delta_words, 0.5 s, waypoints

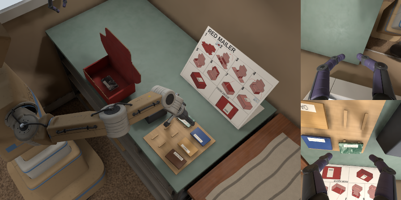R 146 1143 636, 28 92 28, -70 -1 71, 96, tips 0 -57 146, 0 56 147. L -471 993 1202, 10 99 1, -56 7 -83, 30, tips 0 23 146, 0 -23 147. Base. Camera 1985, 0 84 53, 100 0 0

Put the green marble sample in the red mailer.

R right 20 down 59 away 20 tipright 1 close 1t500500500i500500500 L right 0 tipaway 0 close 1t500500500i500500500
